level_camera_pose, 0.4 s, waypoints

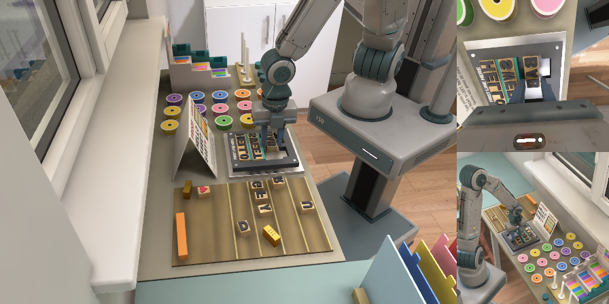R 107 598 735, 0 100 0, 100 0 10, 31. Base. Camera 633, -1 65 76, 100 2 0
R527650434500600500600500510031 B500500500

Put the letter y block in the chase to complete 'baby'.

R527647433500600500600500510031
